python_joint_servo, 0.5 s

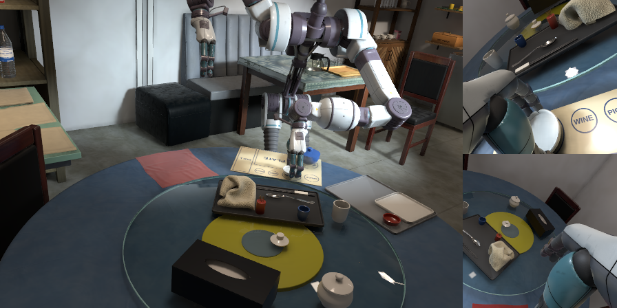R joints 26 147 -34 119 -16 16 149, 529 -560 442, 0 0 -100, 100 0 0, 119, tips 21 -14 152, 30 130 154, 6 130 155. L joints 77 16 -89 110 17 -91 86, 558 -172 36, 0 -1 -100, -99 10 0, 71, tips 22 -11 153, 30 -103 154, 6 -103 154. Torso joints 484. Base. Camera 1977 -734 794, -88 19 -43, 16 98 9
right.servo_j([0.462, 2.558, -0.598, 2.077, -0.271, 0.281, 2.595])
right.gripper.move(0.119)
right.move_thumb(0.021, -0.014, 0.152)
right.move_index(0.030, 0.130, 0.154)
right.move_middle(0.006, 0.130, 0.155)
left.servo_j([1.335, 0.272, -1.555, 1.921, 0.303, -1.582, 1.500])
left.gripper.move(0.071)
left.move_thumb(0.022, -0.011, 0.153)
left.move_index(0.030, -0.103, 0.154)
left.move_middle(0.006, -0.103, 0.154)
torso.move(0.484)
base.move(0.000, 0.000, 0.000)

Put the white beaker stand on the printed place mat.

left.servo_j([1.328, 0.273, -1.558, 1.907, 0.294, -1.568, 1.498])
left.gripper.move(0.056)
left.move_thumb(0.022, -0.025, 0.152)
left.move_index(0.030, -0.093, 0.154)
left.move_middle(0.006, -0.098, 0.154)
